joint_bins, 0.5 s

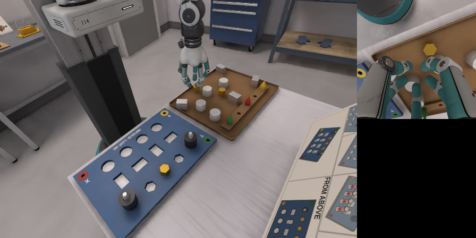R joints -21 42 118 -2 20 9, 473 159 89, 1 -1 -100, 97 25 0, 34, tips 0 -25 146, 24 -8 146, 14 20 146, -15 20 146, -24 -8 147. Torso joints 807. Camera 874 -326 513, -51 48 -71, 74 67 -8

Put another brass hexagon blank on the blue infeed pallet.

109 144 122 128 118 148 54 128 128 128 128 128 128 128 128 128 128 128 128 128 128 128 128
